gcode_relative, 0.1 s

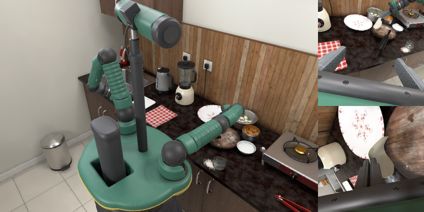R 731 59 1016, 24 66 -71, -25 -67 -70, 2. L 224 392 1207, 77 -41 -49, -47 -88 0, 110. Base. Camera -427 -726 2016, 51 65 -56, 78 -63 -2

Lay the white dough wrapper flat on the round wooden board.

T1 G91 G1 X-2.1 Y-3.6 Z-10.0 A0.0 B0.0 C0.0 S4.1
